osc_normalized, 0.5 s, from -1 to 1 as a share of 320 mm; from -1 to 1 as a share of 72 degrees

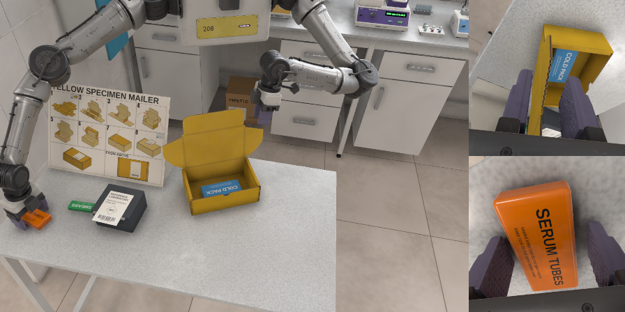R 444 -683 836, 0 0 -100, -78 62 0, 74. L 369 52 1045, 9 -17 -98, 99 7 8, 30. Base. Camera 1256 -259 1758, -70 18 -69, 22 97 2

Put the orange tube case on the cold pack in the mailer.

[0.000, 0.002, -0.003, 0.000, 0.000, 0.000, -0.05, 0.000, 0.000, 0.000, 0.000, 0.000, 0.000, 0.37, 0.000, 0.000, 0.000]
